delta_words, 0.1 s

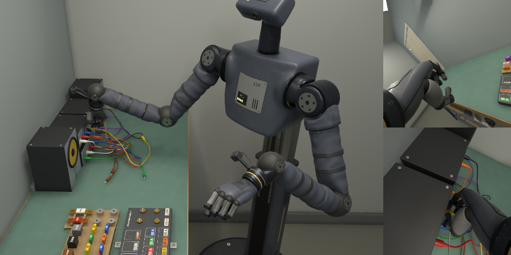R -441 815 1427, -29 90 -31, 6 34 94, 0, tips 14 37 105, 18 57 108, 6 45 63, -10 43 56, -22 42 51. L 70 665 710, -44 82 -37, 62 58 53, 9, tips 18 -30 106, 18 -65 108, 7 -43 74, -10 -40 66, -21 -39 59. Base. Camera 929, 1 48 88, 100 -2 0

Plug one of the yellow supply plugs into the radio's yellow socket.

R right 2 down 1 tipaway 0 open 1t500498500i500500500m500500500r500500500l501500501 L left 4 down 1 tipaway 0t500500500i500500500m500500500r500500499l500500500 B500500500
